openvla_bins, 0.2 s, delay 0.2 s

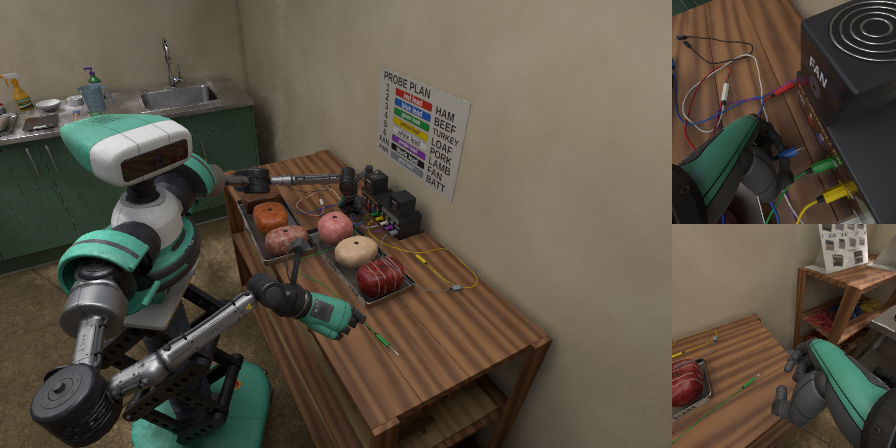R 16 198 873, 22 34 91, 92 25 -31, 11, tips 17 28 106, 17 66 108, 6 44 74, -10 40 66, -21 39 60. L 97 -33 1585, 46 80 39, 45 17 -88, 1, tips 17 -35 106, 19 -57 107, 7 -46 62, -11 -43 55, -22 -42 50. Base. Camera 905, 0 -82 -57

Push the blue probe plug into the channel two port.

128 128 128 128 128 128 31 128 128 128 128 128 128 128 128 128 128 128 128 128 128 128 133 127 130 130 130 126 0 128 128 128 128 128 128 128 128 128 128 128 128 128 128 128 128 128 128
